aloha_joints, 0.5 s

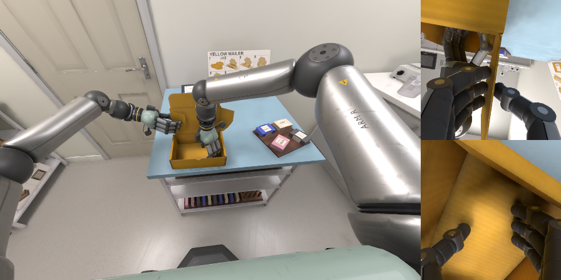R joints 108 9 -120 85 -65 20 -46, 559 -37 20, -1 0 -100, -84 -54 1, 53, tips 0 -36 145, 23 34 147, 0 34 147, -23 35 147. L joints 75 41 -73 71 -56 49 -46, 629 88 133, -6 -94 -34, 100 -3 -10, 3, tips 0 10 143, 23 -8 144, 0 -11 146, -23 -13 146. Torso joints 682. Base. Head -6 47. Camera 131 -7 549, 68 -7 -73, -10 -99 0
[1.303, 0.721, -1.277, 1.233, -0.979, 0.856, -0.809, 0.02, 0.000, 0.010, 0.143, 0.023, -0.008, 0.144, 0.000, -0.011, 0.146, -0.023, -0.013, 0.146, 1.884, 0.149, -2.088, 1.485, -1.132, 0.354, -0.805, 0.42, 0.000, -0.036, 0.145, 0.023, 0.034, 0.147, 0.000, 0.034, 0.147, -0.023, 0.035, 0.147, 0.682, 0.000, 0.000, 0.000, -0.101, 0.819]

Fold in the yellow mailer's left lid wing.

[1.312, 0.726, -1.291, 1.213, -0.989, 0.876, -0.823, 0.05, 0.000, 0.011, 0.142, 0.023, -0.011, 0.144, 0.000, -0.012, 0.145, -0.023, -0.015, 0.146, 1.861, 0.146, -2.099, 1.484, -1.114, 0.329, -0.801, 0.42, 0.000, -0.037, 0.145, 0.023, 0.035, 0.147, 0.000, 0.035, 0.148, -0.023, 0.030, 0.148, 0.681, 0.000, 0.000, 0.000, -0.101, 0.819]
